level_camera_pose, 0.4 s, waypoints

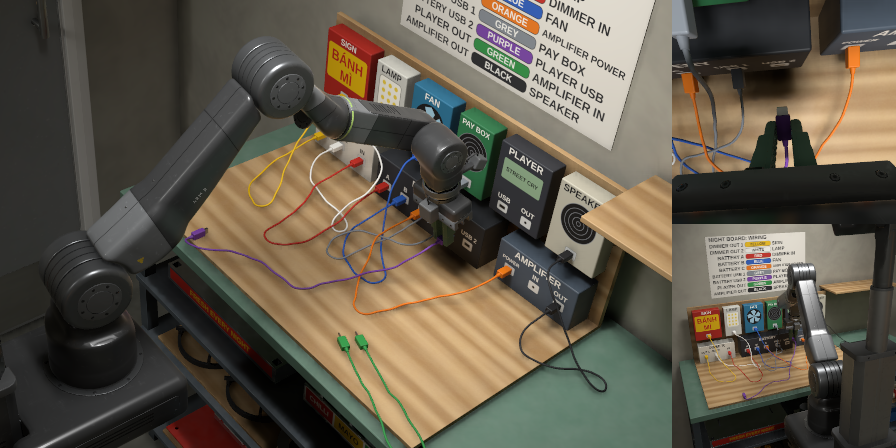R 298 1238 1523, 17 97 15, 64 0 -77, 15. Base. Camera 1357, 5 63 78, 100 -7 0
R574810631517597515564500423015 B500500500

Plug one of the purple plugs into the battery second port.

R580822636518597515565500424000
